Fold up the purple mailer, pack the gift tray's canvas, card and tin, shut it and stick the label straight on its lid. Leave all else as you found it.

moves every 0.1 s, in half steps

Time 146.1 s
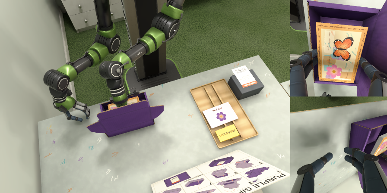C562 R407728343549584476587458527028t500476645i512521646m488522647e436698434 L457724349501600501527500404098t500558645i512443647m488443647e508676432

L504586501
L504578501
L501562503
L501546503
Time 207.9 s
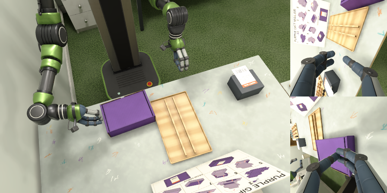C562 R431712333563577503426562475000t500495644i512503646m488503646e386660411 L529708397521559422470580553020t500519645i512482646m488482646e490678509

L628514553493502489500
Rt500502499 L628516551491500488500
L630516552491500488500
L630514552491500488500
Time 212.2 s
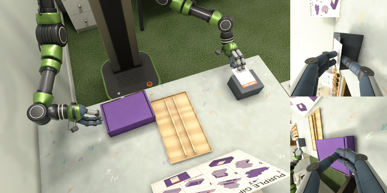C562 R431712333563577503426562475000t500494645i512503646m488503646e386660411 L600726404530523407493597522007t500512645i512489646m488488646e510677492

Lt500495500i500505500m500505500
Li500505500m500505500
Lt500495500i500505500m500505500
Lt500499500i500501500m500501500
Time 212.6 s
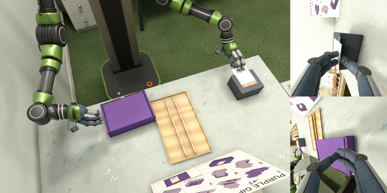C562 R431712333563577503426562475000t500494645i512503646m488503646e386660411 L600726404530523407493597522000t500508646i512492647m488492647e510677492

Lt500494497i500505498m500504498
Lt500488493i500510495m500509495
Lt500484491i500513493m500512494
hold
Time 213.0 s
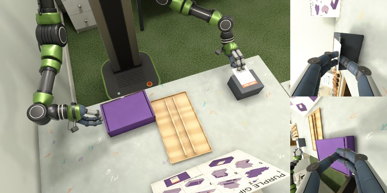C562 R431712333563577503426562475000t500494645i512503646m488503646e386660411 L600726404530522407493597521000t500507644i512493646m488493646e510677492

L499494502i500513494m500512495
L500480500
L502464494502500501500t500486493
L502448488504500501500
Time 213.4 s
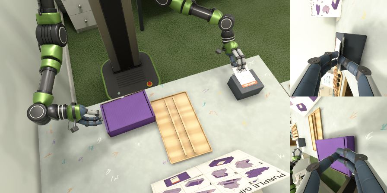C562 R431712333563577503426562475000t500494645i512503646m488503646e386660411 L601723404530523408493597522000t500506644i512494646m488494646e510677492

L505436480504500501500
L508426471506500502500
L503416467506500502500
L488408468
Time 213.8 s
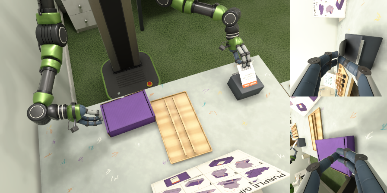C562 R431712333563577503426562475000t500494645i512503646m488503646e386660411 L601711399530527408492596525000t500506644i512494646m488493646e512676490

L455420470
L415450470
L386480469500500500500
L370498467
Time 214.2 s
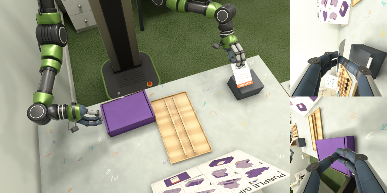C562 R431712333563577503426562475000t500494645i512503646m488503646e386660411 L588703394530528409491596526000t500506644i512494646m488493646e506677492

L366504466
L366506466t500487494m500512494
L365506468
L365506468
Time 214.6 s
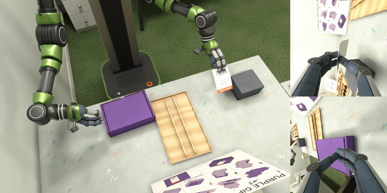C562 R431712333563577503426562475000t500494645i512503646m488503646e386660411 L566704388531527409491596526000t500506644i512494646m488493646e495679499

L365506468498500499500
L365506468
L367506469
L368504467
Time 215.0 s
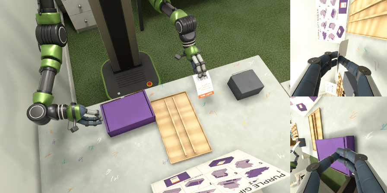C562 R431712333563577503426562475000t500494645i512503646m488503646e386660411 L544706382531527409492596526000t500506644i512494646m488493646e491679506

L368506467
L366506466
L365506468
L365506468
